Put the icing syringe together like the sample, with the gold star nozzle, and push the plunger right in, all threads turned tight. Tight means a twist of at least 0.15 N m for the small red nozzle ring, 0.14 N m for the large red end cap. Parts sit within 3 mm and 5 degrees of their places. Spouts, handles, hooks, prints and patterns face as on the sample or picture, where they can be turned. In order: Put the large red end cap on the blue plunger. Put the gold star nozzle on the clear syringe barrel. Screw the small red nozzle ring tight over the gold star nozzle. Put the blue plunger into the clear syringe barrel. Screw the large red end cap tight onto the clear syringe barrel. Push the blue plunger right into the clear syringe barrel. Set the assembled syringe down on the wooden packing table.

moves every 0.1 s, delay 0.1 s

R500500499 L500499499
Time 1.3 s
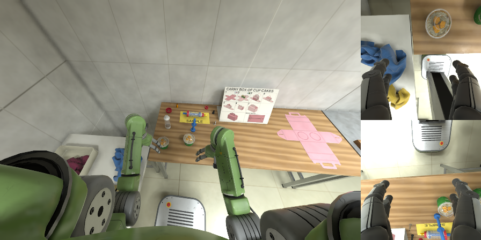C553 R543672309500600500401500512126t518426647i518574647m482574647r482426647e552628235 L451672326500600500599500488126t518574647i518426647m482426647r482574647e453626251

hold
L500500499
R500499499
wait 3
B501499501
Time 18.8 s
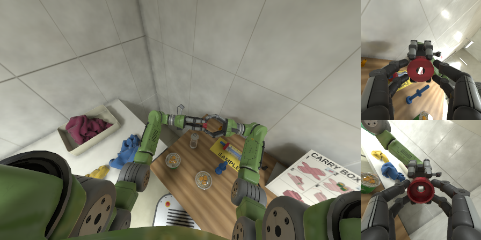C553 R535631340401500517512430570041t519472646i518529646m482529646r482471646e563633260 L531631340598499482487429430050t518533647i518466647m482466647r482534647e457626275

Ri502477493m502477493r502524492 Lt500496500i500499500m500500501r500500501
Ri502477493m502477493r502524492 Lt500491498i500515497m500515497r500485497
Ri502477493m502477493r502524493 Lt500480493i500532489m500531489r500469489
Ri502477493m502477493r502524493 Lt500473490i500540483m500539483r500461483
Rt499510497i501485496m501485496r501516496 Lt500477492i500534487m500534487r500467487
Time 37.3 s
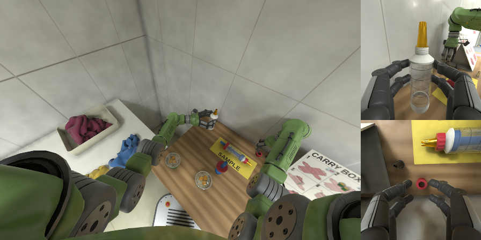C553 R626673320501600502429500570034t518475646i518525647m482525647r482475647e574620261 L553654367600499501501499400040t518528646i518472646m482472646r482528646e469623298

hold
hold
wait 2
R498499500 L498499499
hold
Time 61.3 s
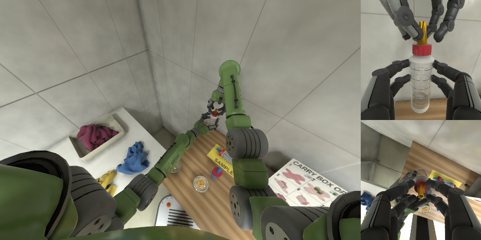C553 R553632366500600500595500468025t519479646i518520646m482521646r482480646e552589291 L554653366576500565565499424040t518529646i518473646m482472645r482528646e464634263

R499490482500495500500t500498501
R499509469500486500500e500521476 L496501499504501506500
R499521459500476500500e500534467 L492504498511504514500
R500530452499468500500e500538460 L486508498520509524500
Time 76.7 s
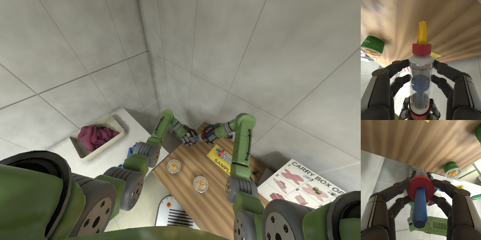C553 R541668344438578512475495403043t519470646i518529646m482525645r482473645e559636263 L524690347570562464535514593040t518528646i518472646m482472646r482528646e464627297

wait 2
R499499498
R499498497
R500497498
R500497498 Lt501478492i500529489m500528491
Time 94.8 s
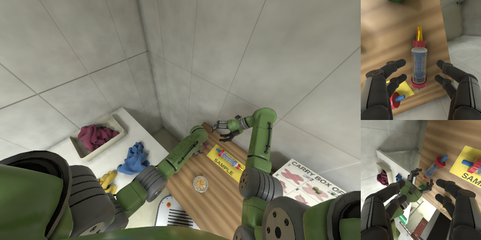C553 R557656342438578512570561464064t519460647i518540647m482540647r482460646e564611264 L525693338501599517461485591063t519540646i518461646m482461646r482540646e473626270

L500486499
hold
hold
L499499499
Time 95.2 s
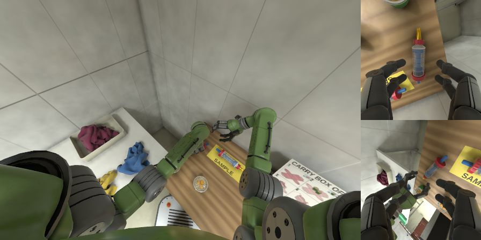C553 R557656342438578512570561464064t519460647i518540647m482540647r482460646e564611264 L525688337501599517461485591063t519539647i518461646m482461646r482540646e473625270

hold
hold
hold
hold
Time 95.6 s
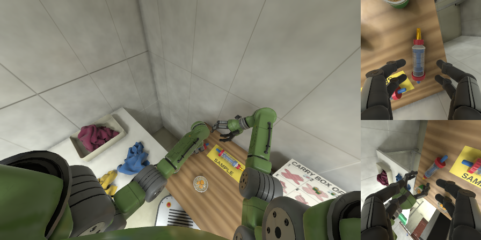C553 R557656342438578512570561464064t519460647i518540647m482540647r482460646e564611264 L525688337500599516461485591063t519539647i518461646m482461646r482540646e473625270

hold
hold
hold
hold
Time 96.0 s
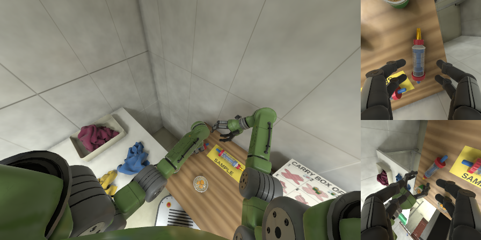C553 R557656342438578512570561464064t519460647i518540647m482540647r482460646e564611264 L525688337500599516461485591063t519539647i518461646m482461646r482540646e473625270

done
